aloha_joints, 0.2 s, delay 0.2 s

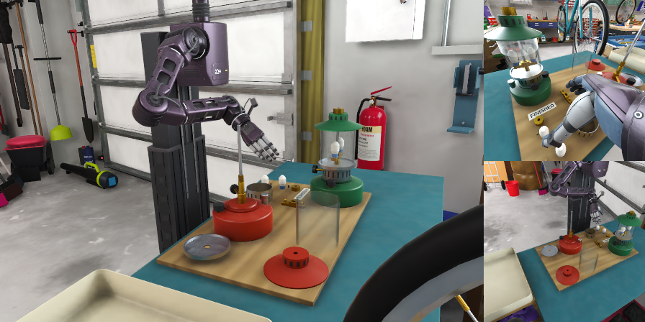R joints 11 58 -55 136 -11 -80 136, 396 -185 973, 48 39 -79, 62 -78 -1, 81, tips 13 -15 100, 18 93 102, 3 95 103, -10 94 100, -24 92 83. Torso joints 802. Base. Camera 861 -1261 1281, -45 85 -28, 89 46 -4
[0.192, 1.014, -0.969, 2.375, -0.198, -1.394, 2.381, 1.00, 0.013, -0.015, 0.100, 0.018, 0.093, 0.102, 0.003, 0.095, 0.103, -0.010, 0.094, 0.100, -0.024, 0.092, 0.083, 0.802, 0.000, 0.000, 0.000]

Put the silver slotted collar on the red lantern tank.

[-0.269, 0.717, -0.478, 2.292, -0.425, -1.333, 2.260, 1.00, 0.013, -0.015, 0.100, 0.018, 0.093, 0.101, 0.003, 0.095, 0.103, -0.010, 0.094, 0.100, -0.024, 0.092, 0.083, 0.802, 0.000, 0.000, 0.000]
